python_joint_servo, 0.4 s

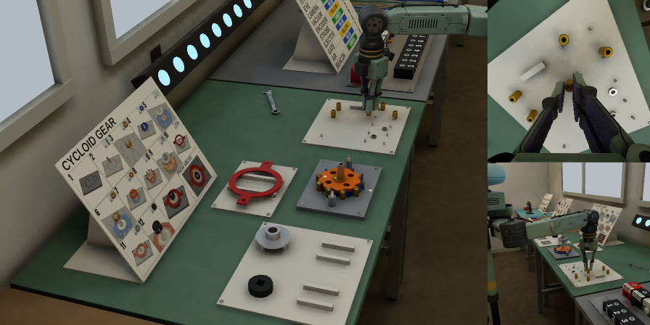R joints 106 95 -85 111 96 -93 -37, 520 -359 45, 0 -1 -100, -67 74 0, 11. Torso joints 569. Base. Camera 679 1383 912, 10 -85 -52, -99 -8 -6
arm.servo_j([1.855, 1.663, -1.480, 1.936, 1.683, -1.624, -0.644])
arm.gripper.move(0.011)
torso.move(0.569)
base.move(0.000, 0.000, 0.000)

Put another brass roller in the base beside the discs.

arm.servo_j([1.843, 1.734, -1.388, 1.949, 1.786, -1.681, -0.599])
arm.gripper.move(0.008)
